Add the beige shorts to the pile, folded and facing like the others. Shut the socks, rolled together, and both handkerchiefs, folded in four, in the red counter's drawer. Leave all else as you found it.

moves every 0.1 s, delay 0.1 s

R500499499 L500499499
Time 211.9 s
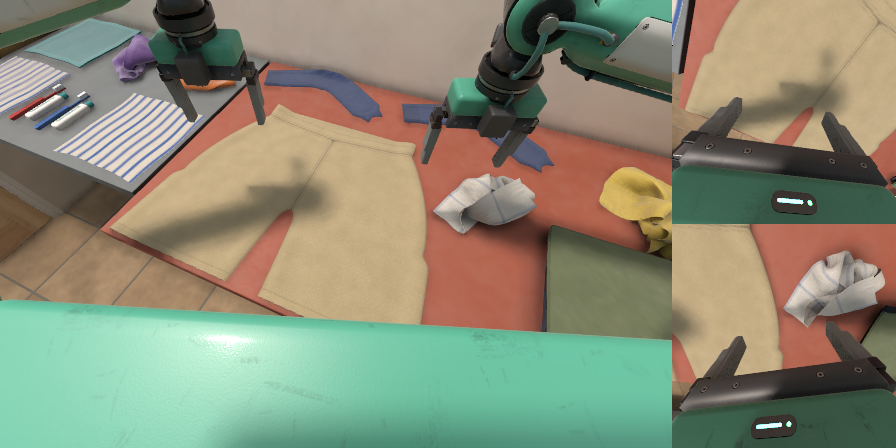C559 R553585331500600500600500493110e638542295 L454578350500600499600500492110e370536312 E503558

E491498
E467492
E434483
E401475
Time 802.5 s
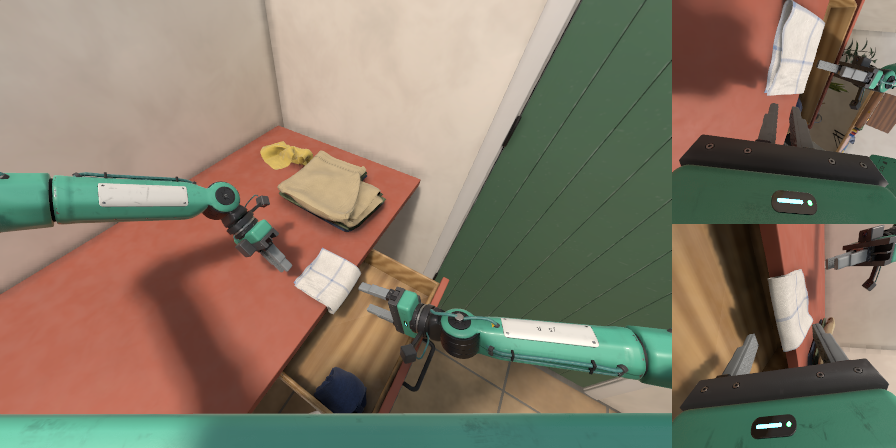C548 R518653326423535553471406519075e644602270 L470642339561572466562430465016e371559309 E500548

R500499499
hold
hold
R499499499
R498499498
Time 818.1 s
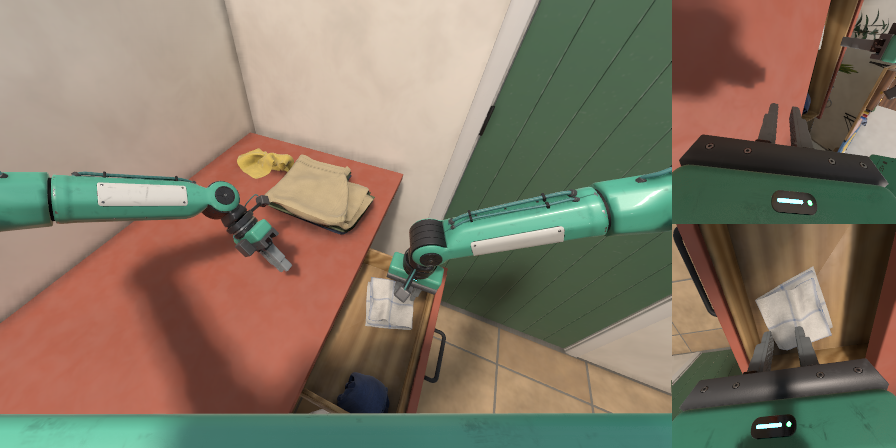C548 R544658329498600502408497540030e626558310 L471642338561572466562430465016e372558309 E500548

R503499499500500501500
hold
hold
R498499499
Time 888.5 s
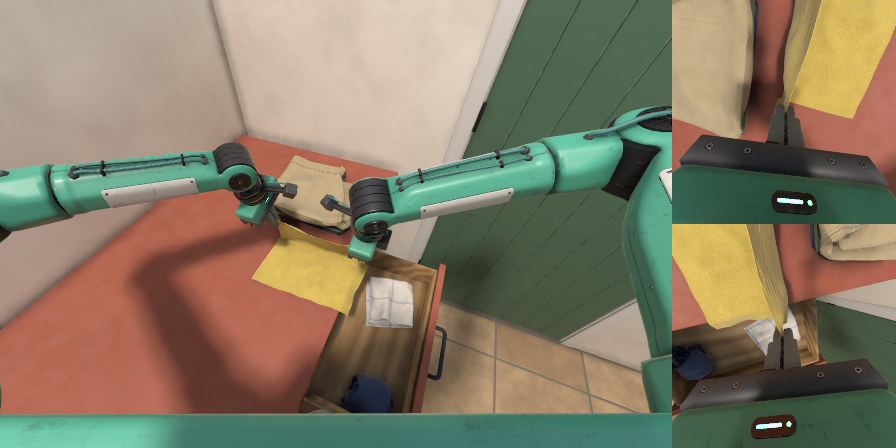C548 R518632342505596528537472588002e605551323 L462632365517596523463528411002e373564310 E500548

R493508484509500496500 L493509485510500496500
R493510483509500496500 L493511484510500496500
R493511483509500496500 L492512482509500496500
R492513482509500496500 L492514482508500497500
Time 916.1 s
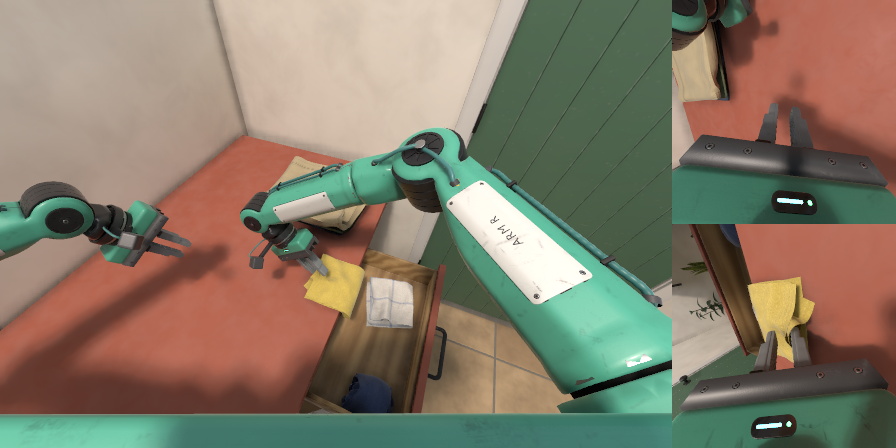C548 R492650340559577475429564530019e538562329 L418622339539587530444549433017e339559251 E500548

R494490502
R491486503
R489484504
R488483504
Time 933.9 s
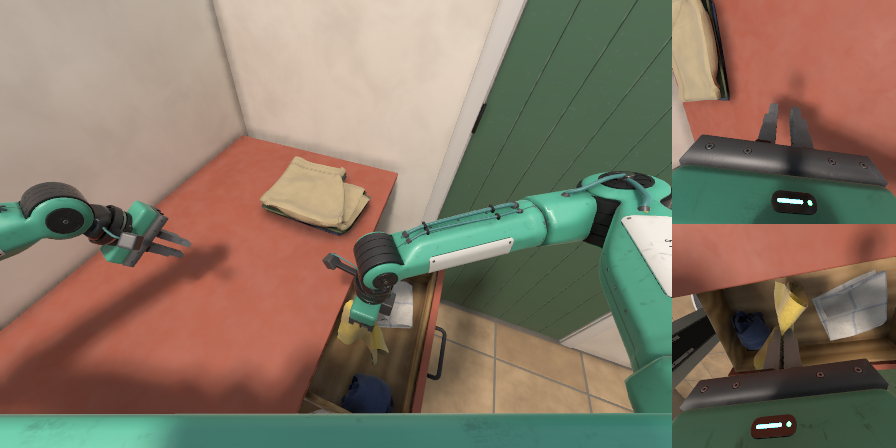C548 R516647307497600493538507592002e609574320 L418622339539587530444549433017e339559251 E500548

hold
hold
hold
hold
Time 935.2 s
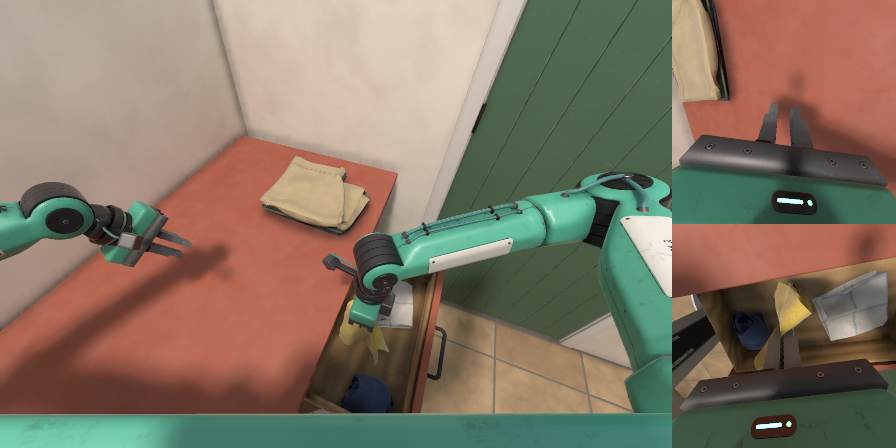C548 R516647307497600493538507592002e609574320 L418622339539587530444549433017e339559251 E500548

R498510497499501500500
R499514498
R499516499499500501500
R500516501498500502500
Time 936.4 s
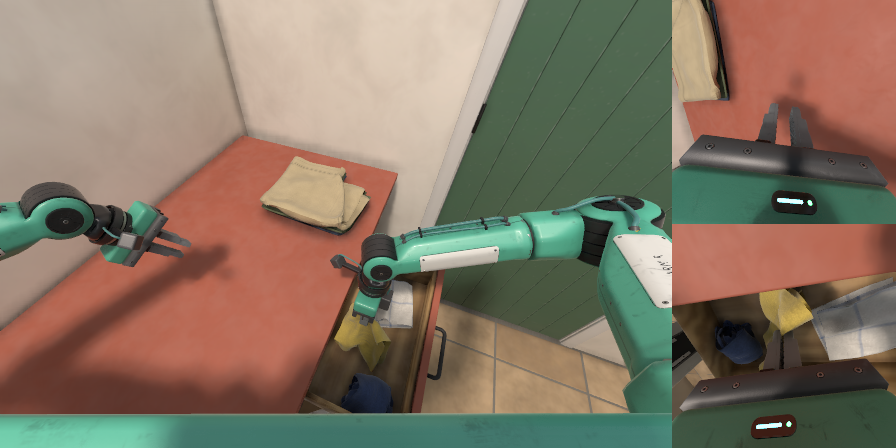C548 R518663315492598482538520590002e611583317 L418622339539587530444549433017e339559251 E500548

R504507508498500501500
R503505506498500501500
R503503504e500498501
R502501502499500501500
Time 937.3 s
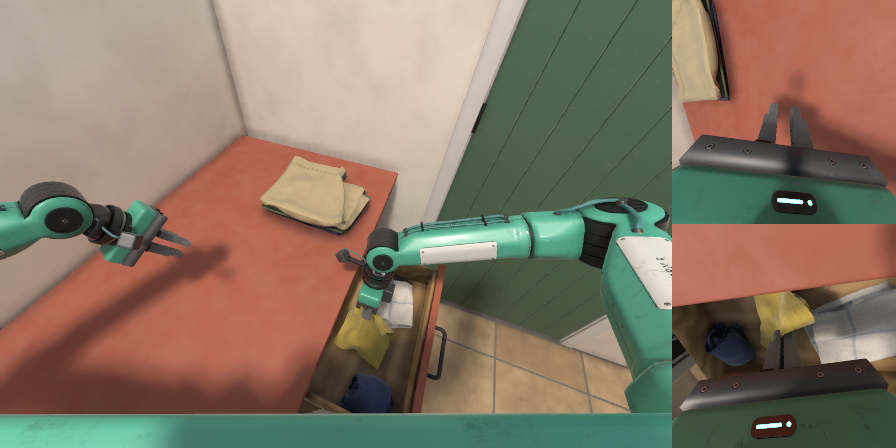C548 R520666319490597478537524589002e613583316 L418622339539587530444549433017e339559250 E500548

R500493495503500499500
R500490493504500498500
R500488492505500498500
R500485491507500497500
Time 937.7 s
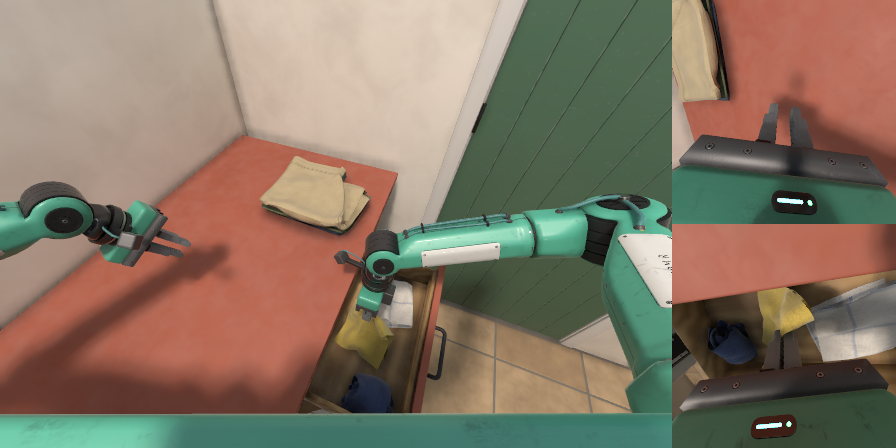C548 R520663317493598483538519591002e612582316 L418622339539587530444549433017e339559250 E500548

R500484490509500496500
R500485490509500496500
R501487491509500497500
R501488492509500497500
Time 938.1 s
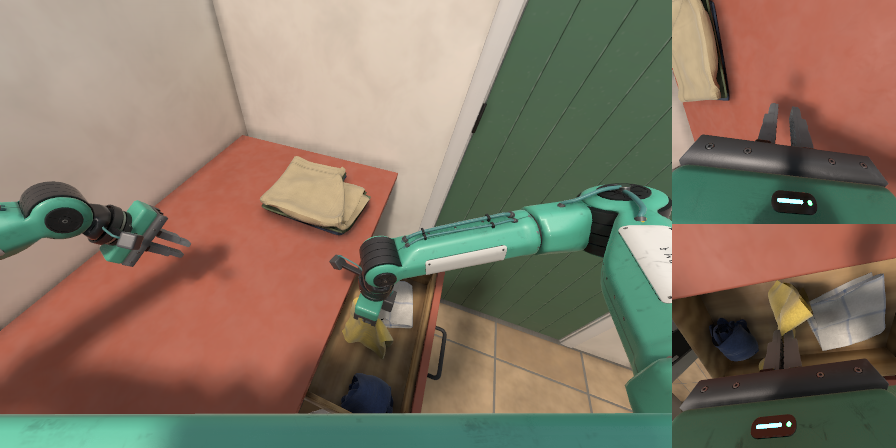C548 R519657313498600495539506592002e611578318 L418622339539587530444549433017e339559251 E500548

R501489493509500496500
R501489494509500496500
R502490494509500496500
R502492494509500496500
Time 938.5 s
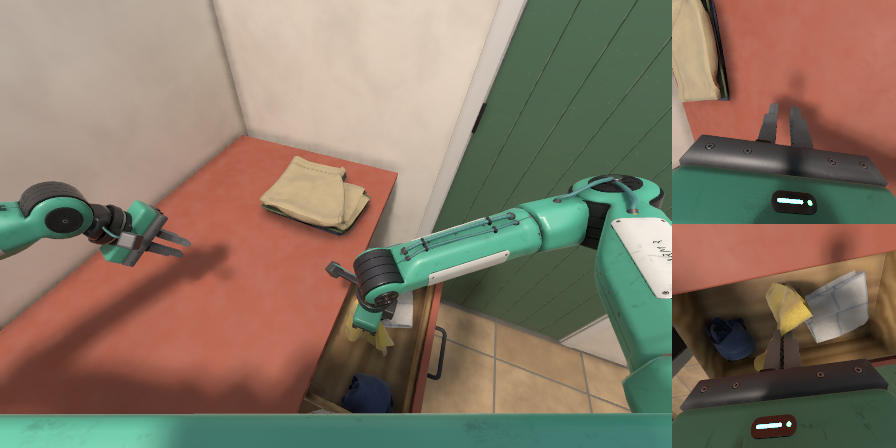C548 R520652310503600509539491592002e608576321 L418622339539587530444549433017e339559251 E500548

R501493495509500496500
R500492497509500496500
R500493497509500496500
R501494497509500496500
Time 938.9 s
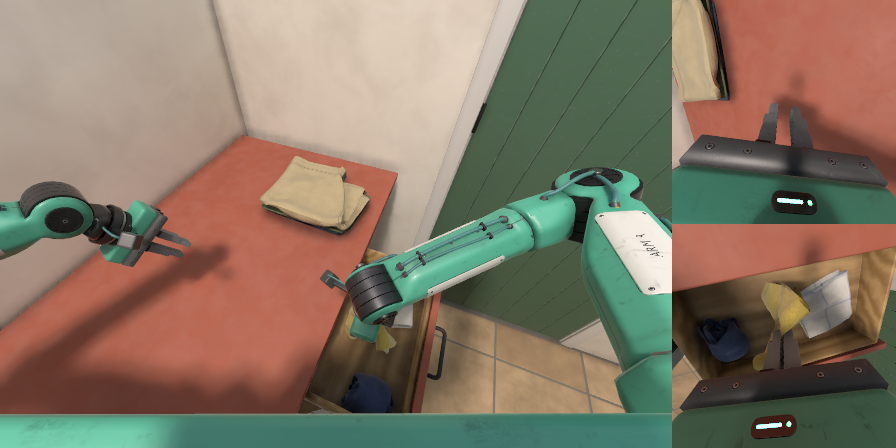C548 R520649309509597522538476590002e602575323 L418622339539587530444549433017e339559251 E500548

R501494497509500497500e485495507
R501495497508500497500
R501496498507500497500
R501497499505500498500
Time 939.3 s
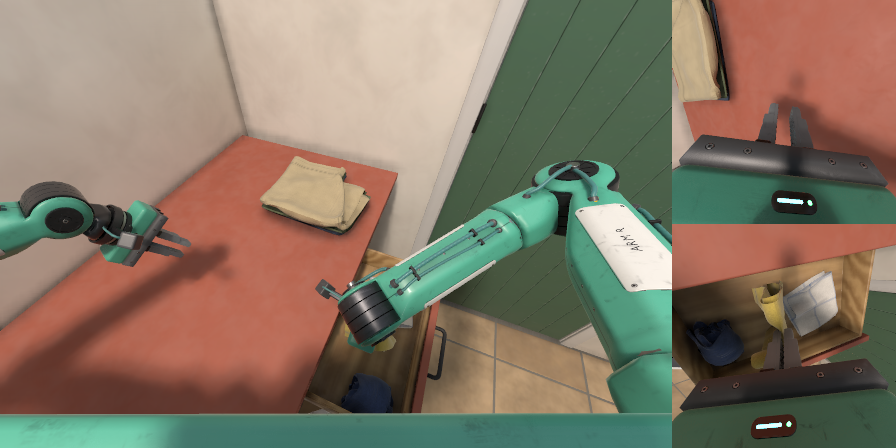C548 R520647308514593534536463586002e595574326 L418622339539587530444549433017e339559251 E500548

R501498499503500499500
R501499499502500499500
hold
hold
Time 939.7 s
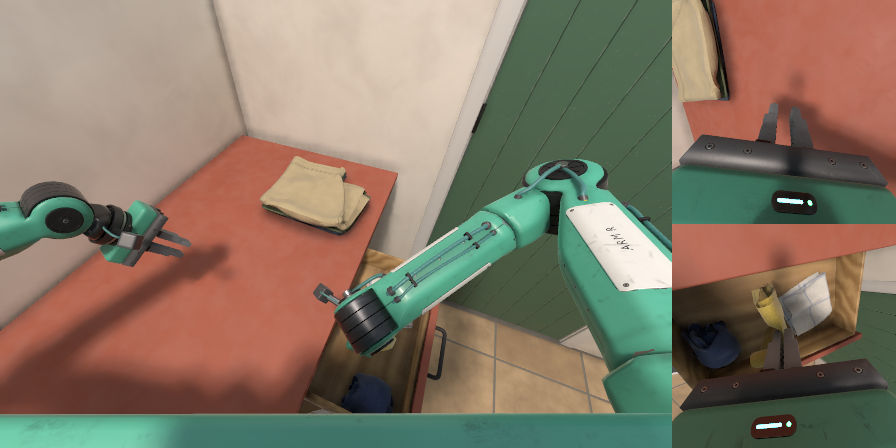C548 R520646308516591538535459584002e592574327 L418622339539587530444549433017e339559251 E500548

hold
hold
hold
hold
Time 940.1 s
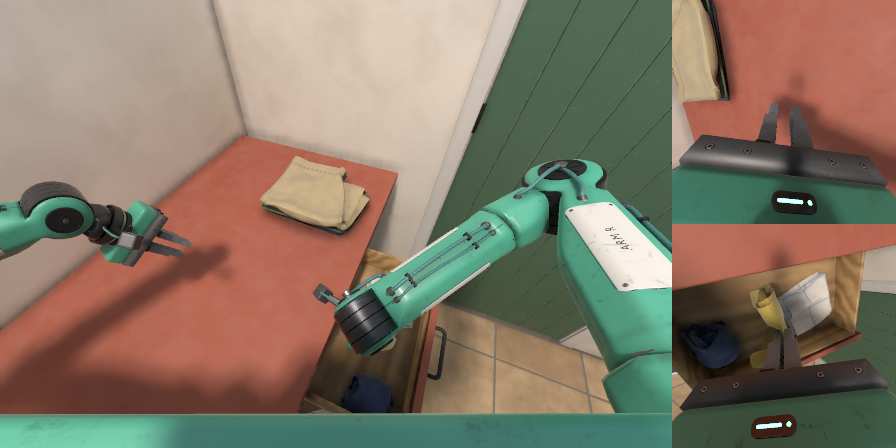C548 R520646308516591538535459584002e592574327 L418622339539587530444549433017e339559251 E500548

hold
hold
hold
hold
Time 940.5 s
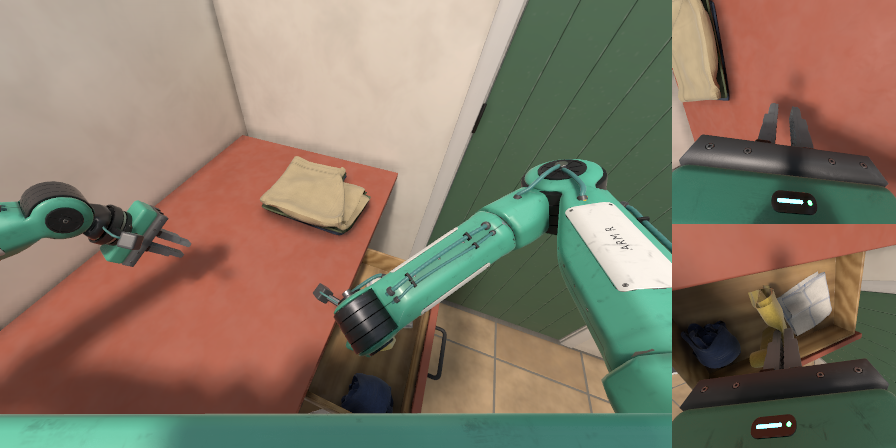C548 R520646308516591538535459584002e592574327 L418622339539587530444549433017e339559251 E500548

hold
hold
hold
R500501498499500501500
R499502497498500501500
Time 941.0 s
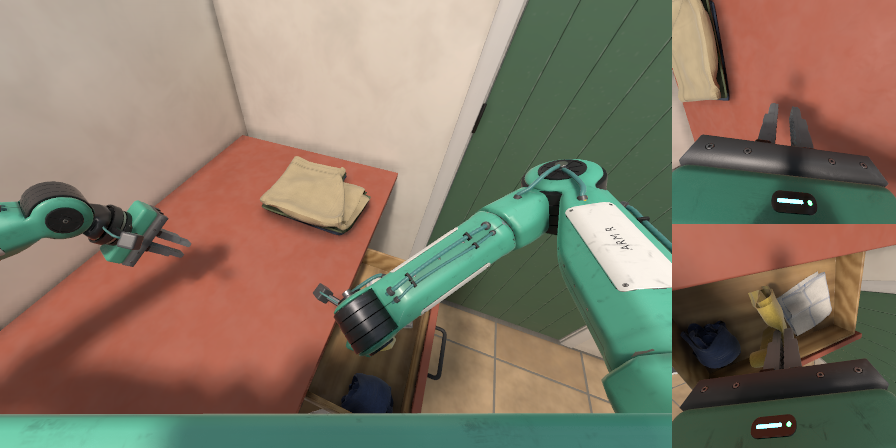C548 R520646308516591538535459584002e592574327 L418622339539587530444549433017e339559251 E500548

R498503496497500502500
R497504494496500502500
R496506493494500502500
R495507492494500503500
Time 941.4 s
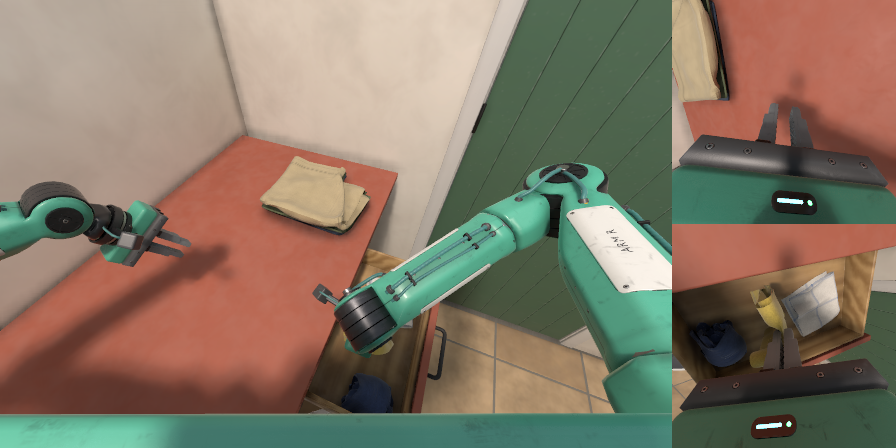C548 R518648306514594532536465586002e593575327 L418622339539587530444549433017e339559251 E500548

R494508492494500504500
R495507492493500503500
R496506493494500502500
R497505494495500502500
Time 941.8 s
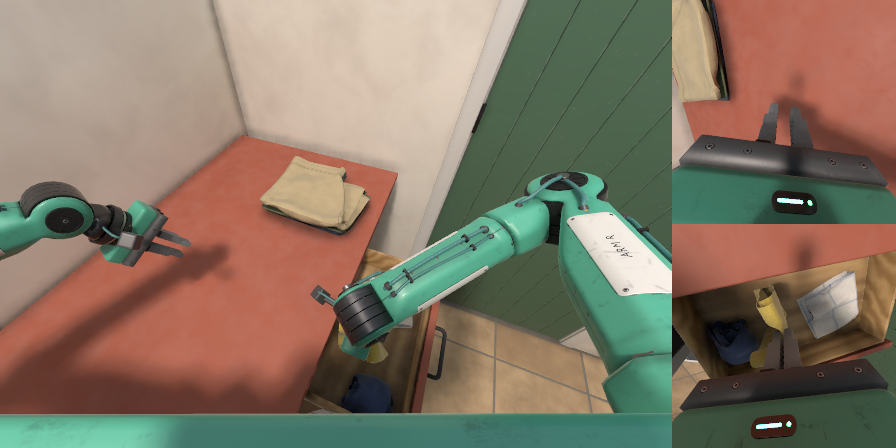C548 R516652303510597523538475589002e594578326 L418622339539587530444549433017e339559251 E500548

R498504495496500502500
R499502496497500502500
R499501498
R500500499
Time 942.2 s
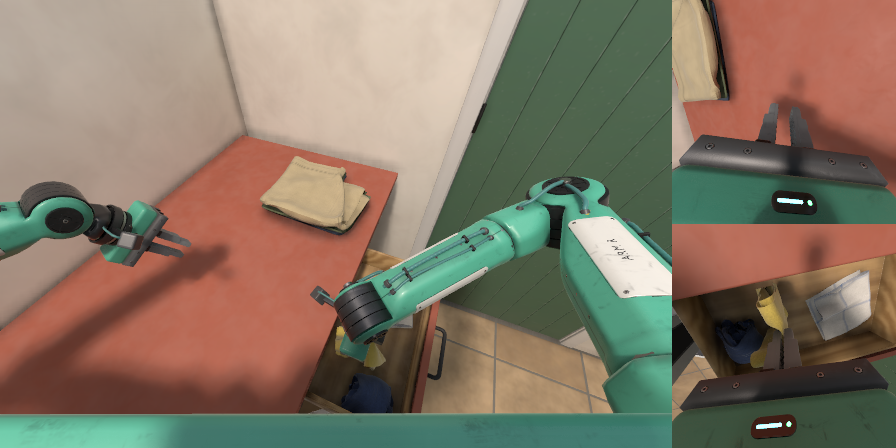C548 R515653302507598518538481590002e595580325 L418622339539587530444549433017e339559251 E500548

hold
hold
hold
hold
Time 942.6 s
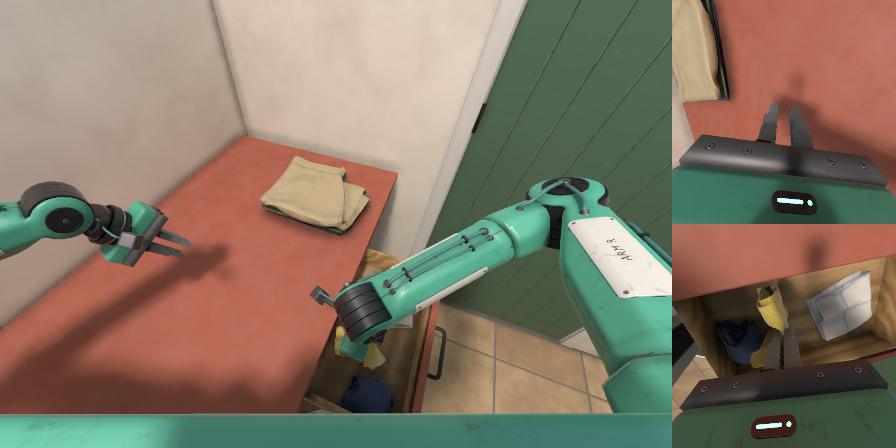C548 R514654302507598518538481590002e595580325 L418622339539587530444549433017e339559251 E500548

hold
hold
hold
hold
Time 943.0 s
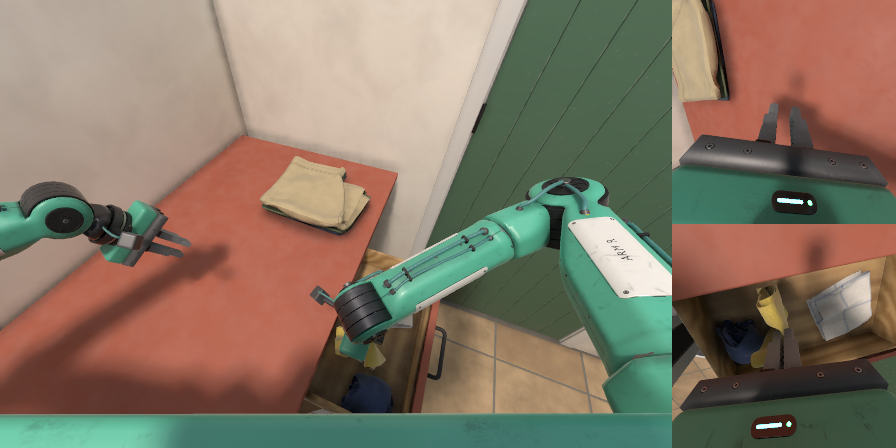C548 R514654302507598518538481590002e595580325 L418622339539587530444549433017e339559251 E500548

hold
R501502500
R501505500
R502507501499500500500
R503508503
R504509506498500501500
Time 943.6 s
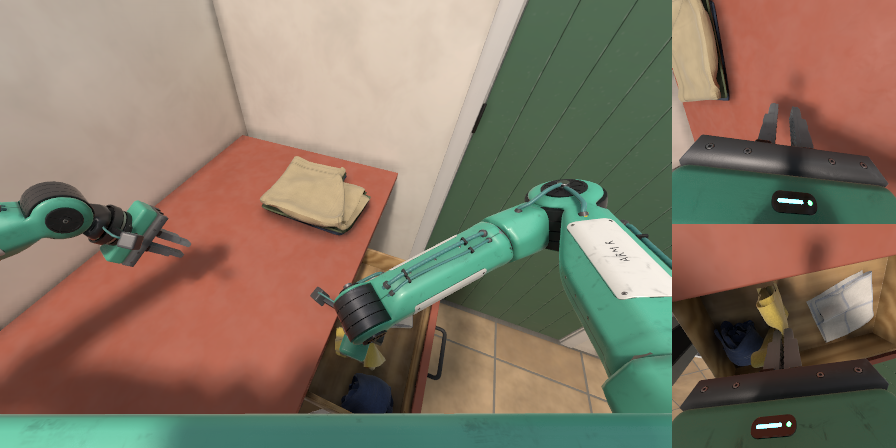C548 R515656302507598517538481591002e596581324 L418622339539587530444549433017e339559251 E500548

R505509508
R506507511498500501500
R507506513498500501500
R506506514498500501500
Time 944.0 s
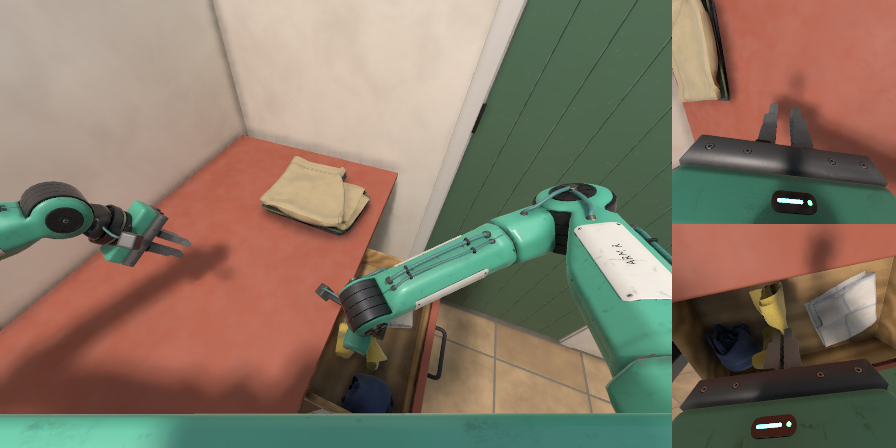C548 R516659306506599514538484591002e600582323 L418622339539587530444549433017e339559251 E500548

R506507513497500501500
R506507512497500502500e510495497
R506507511496500502500e510495497
R506505510497500502500e510498496
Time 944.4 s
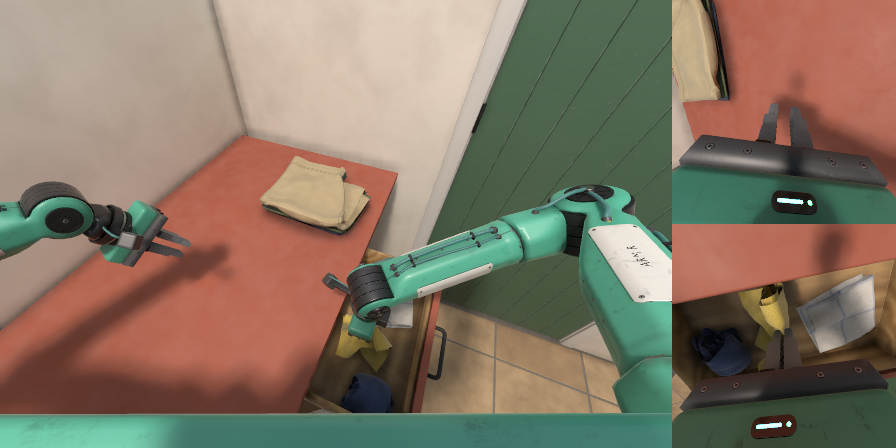C548 R519663312504599510539489592002e604581321 L418622339539587530444549433017e339559251 E500548

R505504508497500502500
R503503506
R502502504499500500500
R501501501499500500500
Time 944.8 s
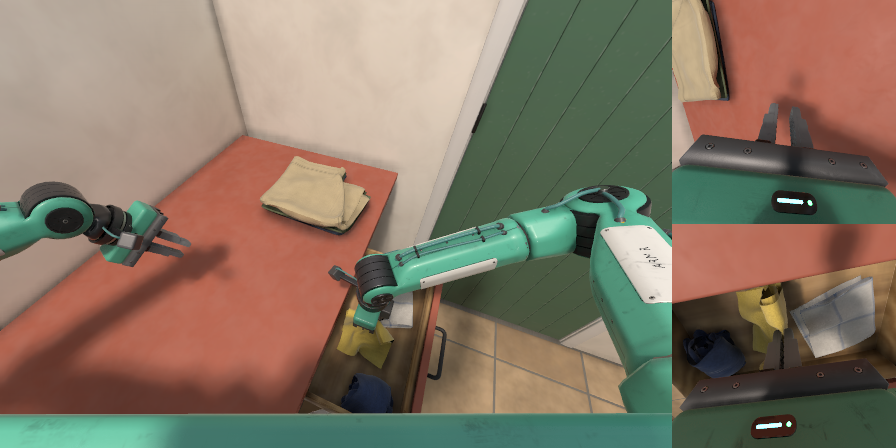C548 R520665316502600506539494592002e607580320 L418622339539587530444549433017e339559251 E500548

hold
hold
hold
R502500500499500501500
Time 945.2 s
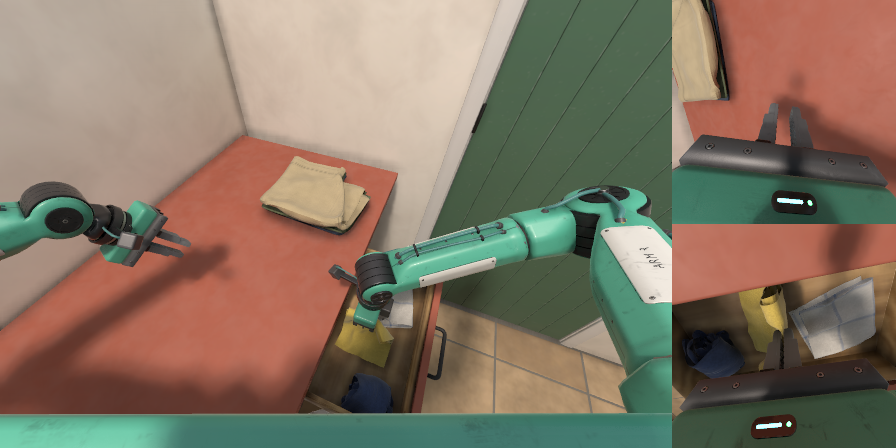C548 R520665317502600505539495592002e607580320 L418622339539587530444549433017e339559251 E500548

R502501501497500501500
R502502502496500502500
R502502502495500503500
R502503503493501503500
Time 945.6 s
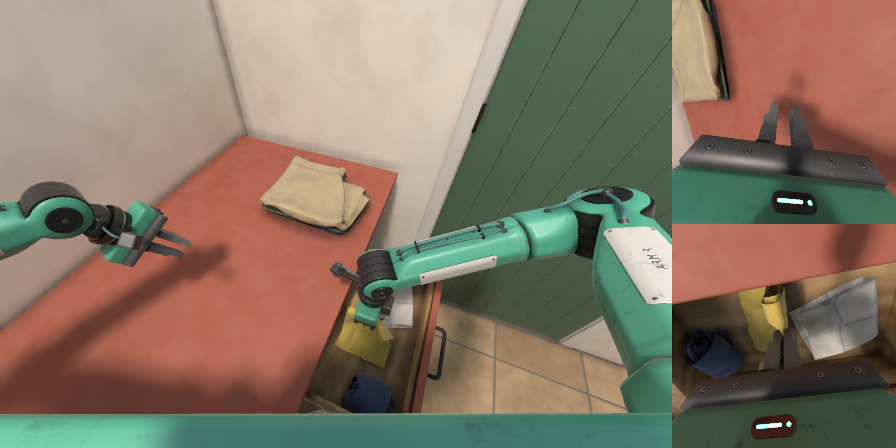C548 R521666317501600502539498592002e609581319 L418622339539587530444549433017e339559251 E500548

R502504505491501504500
R502505505491500504500
R503505504491500504500
R503504504491500504500
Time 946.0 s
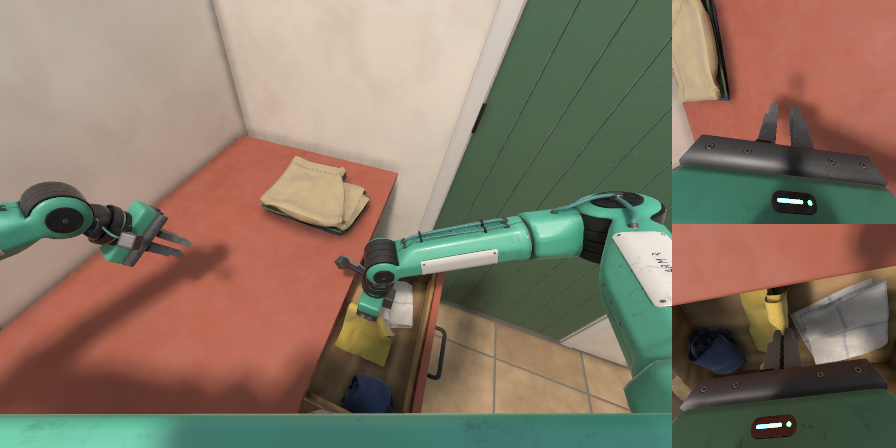C548 R521668319495599489539512591002e611582317 L418622339539587530444549433017e339559251 E500548

R502504504491500504500
R502505504491500504500
R503505504491500504500
R503505504492500504500
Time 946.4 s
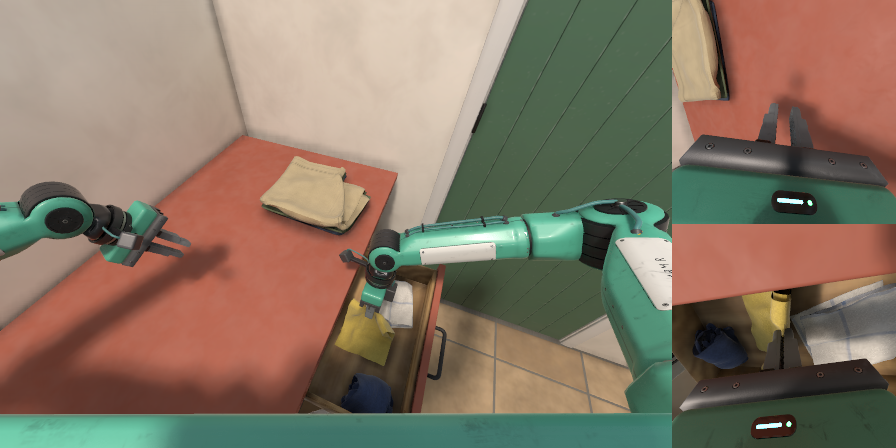C548 R522670321490596476538527589002e613584315 L418622339539587530444549433017e339559251 E500548

R502504503492500504500
R502504503491500504500
R502504503491500504500
R502504503491500504500
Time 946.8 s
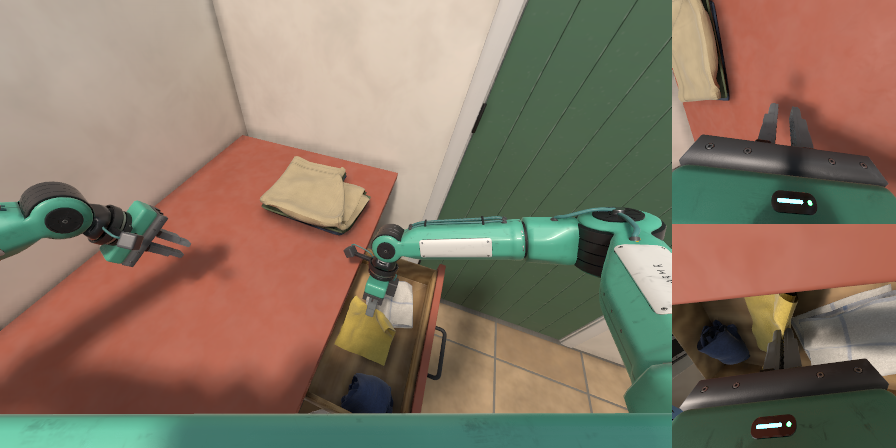C548 R523672323484592463535540585002e613587314 L417622339539587530444549433017e339559250 E500548

R501504502491500503500
R501503502492500503500
R501503501494500503500e495504501
R502502501495500502500
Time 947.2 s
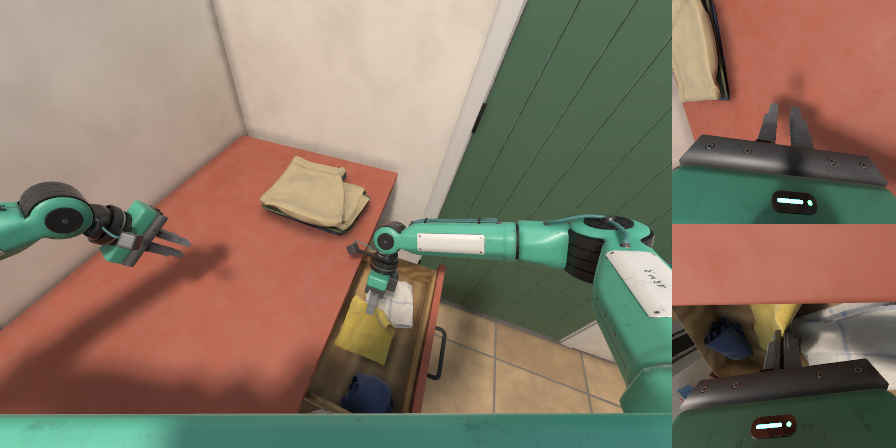C548 R523674325480585452533552578002e612591313 L417622339539587530444549433017e339559250 E500548

R502501501497500501500
hold
R500499499
hold
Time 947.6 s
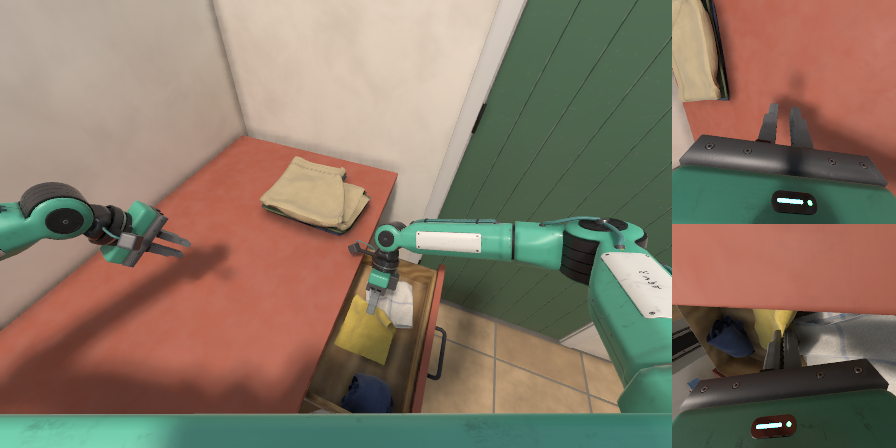C548 R524675325478582447532557576002e611592313 L417622339539587530444549433017e339559250 E500548

hold
hold
R502504501501500500500
R502508502502500499500
R502510503503500499500
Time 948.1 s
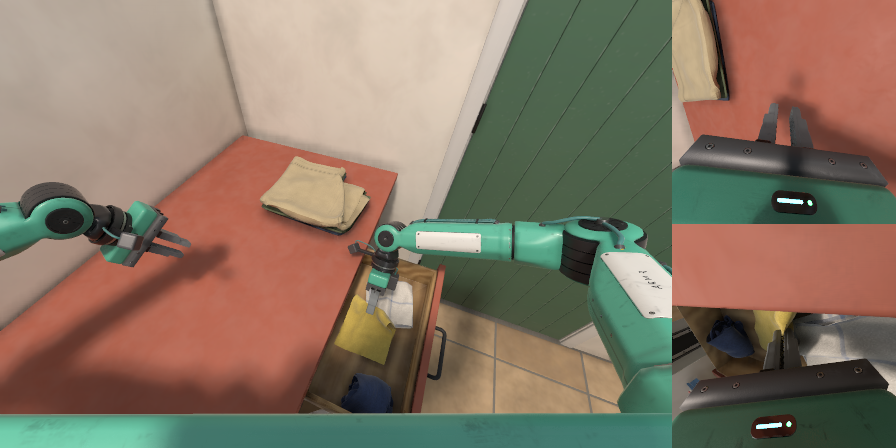C548 R523675325478582448532557576002e611592313 L417622339539587530444549433017e339559250 E500548

R502509503503500499510
R502504502502500499500
R502499501501500500514
R502496500
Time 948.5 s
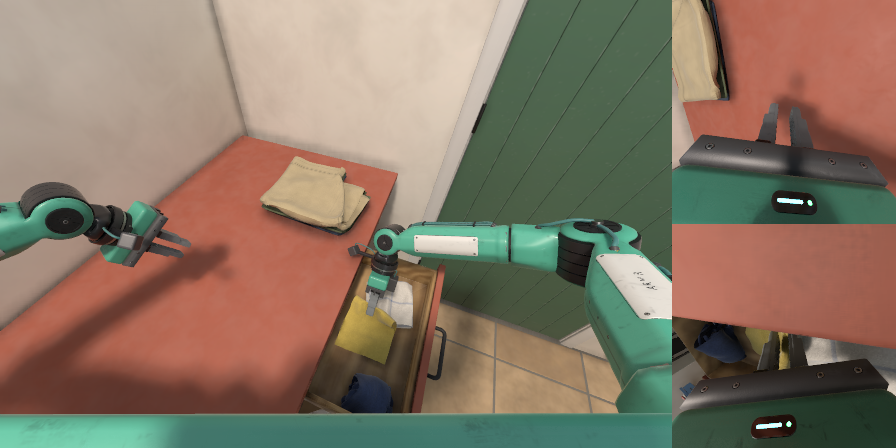C548 R524679327479585451533553578012e610593314 L418622339539587530444549433017e339559250 E500548

hold
R501498500
hold
hold
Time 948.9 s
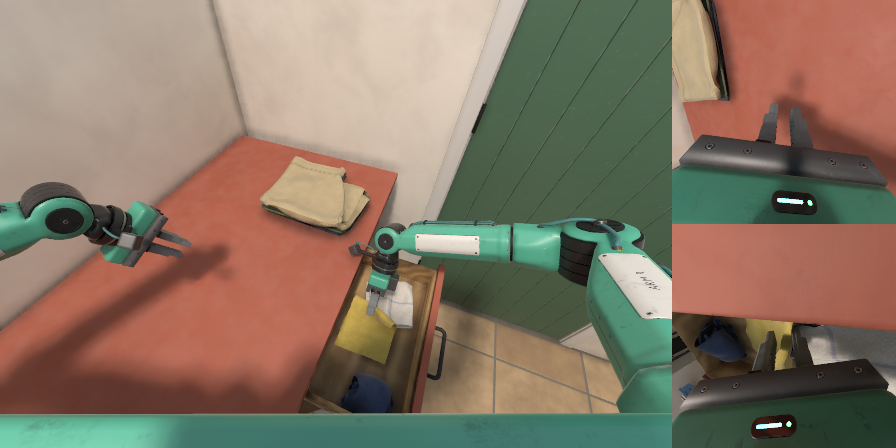C548 R524679327479585451533553578022e611593313 L418622339539587530444549433017e339559250 E500548

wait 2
R501496501
R502492503
R503490504
R503489505
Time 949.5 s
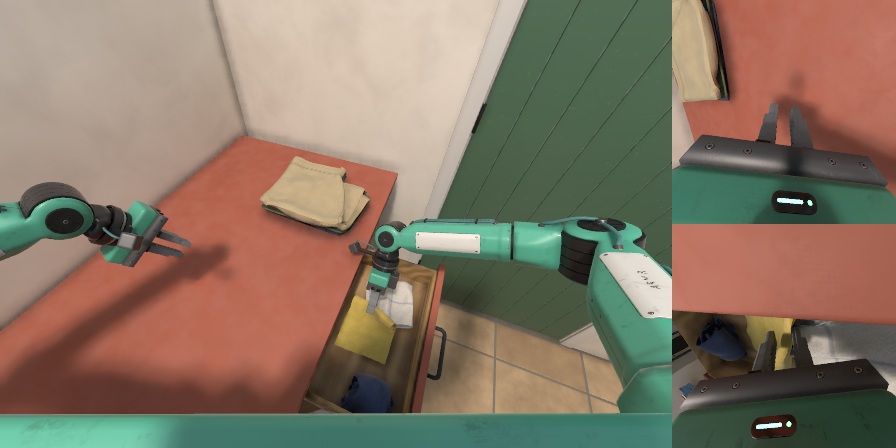C548 R525677328479585451533553578022e611592314 L417622339539587530444549433017e339559250 E500548

R503488506
R503489505
hold
R502497500
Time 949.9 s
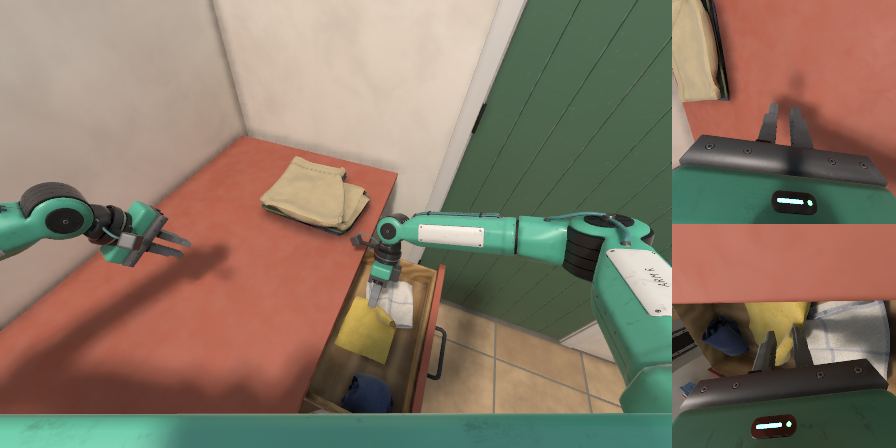C548 R526673331479585451533553578022e612590314 L417622339539587530444549433017e339559250 E500548

hold
hold
R500500499
hold
R500498497501500499500
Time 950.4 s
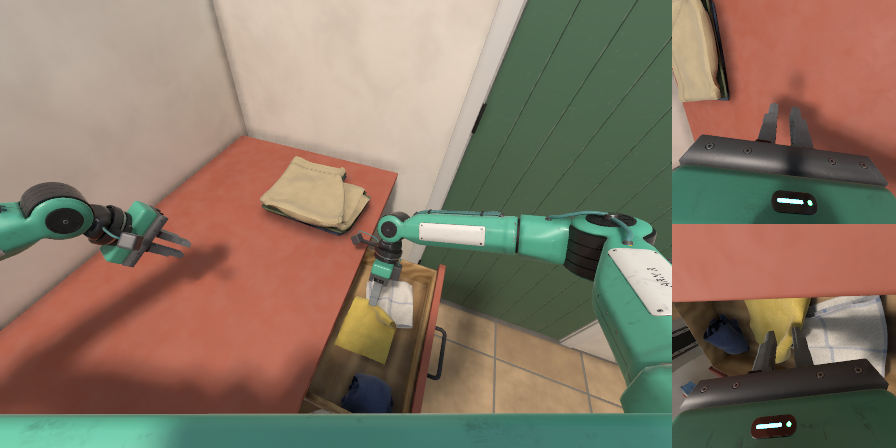C548 R526672331479585451533553578022e612590314 L417622339539587530444549433017e339559250 E500548

R499497494503500499496
R497495490505500499500
R497495487506500498497e502492502
R497495483507500497500
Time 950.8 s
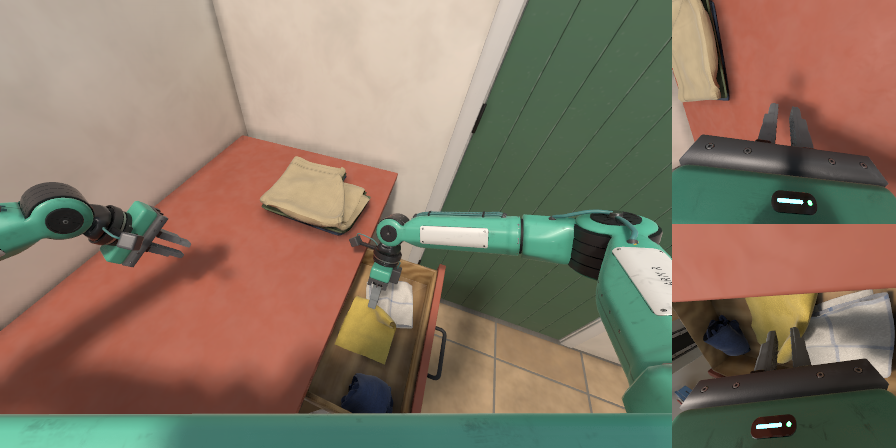C548 R525671328481588456534548581014e613589314 L417622339539587530444549433017e339559250 E500548

R497496481508500496495
R498498481509500496500
R499501481509500497500
R501503480509500497500
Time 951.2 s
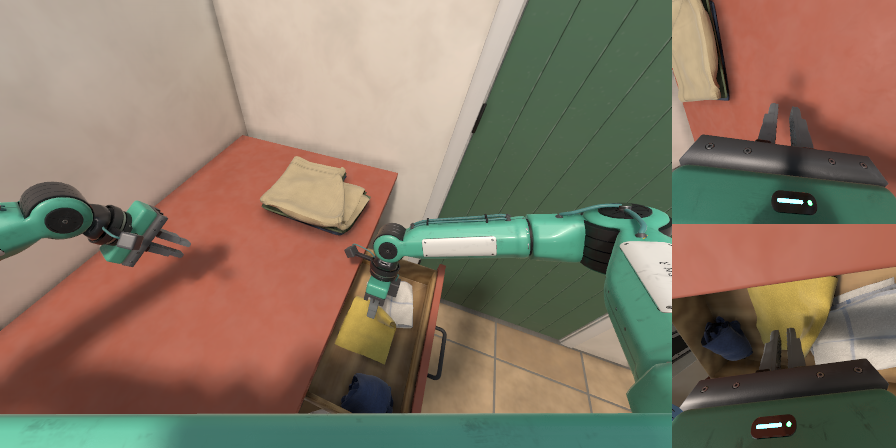C548 R523670321486593467536536586009e614585314 L417622339539587530444549433017e339559250 E500548

R504505479509500496491
R506507482509500496500
R509508485508500497500
R512508492507500497500
